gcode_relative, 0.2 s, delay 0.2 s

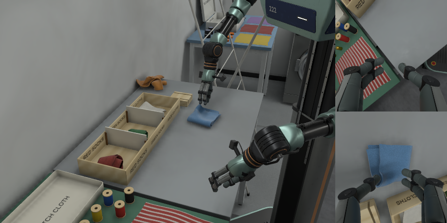R 193 -378 87, 22 22 -95, 72 62 31, 44, tips 0 -31 146, 12 30 146, -12 30 147. L 426 169 107, 33 -41 -85, -94 -8 -33, 30, tips 0 24 146, 12 -23 147, -12 -23 147. Base. Camera 854 811 800, -32 -81 -50, -93 37 -1

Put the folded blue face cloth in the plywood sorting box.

T1 G91 G1 X9.4 Y11.5 Z-0.8 A-4.0 B3.6 C-0.4 S44.0
T2 G91 G1 X0.0 Y0.4 Z-0.1 A0.0 B0.0 C0.0 S29.6
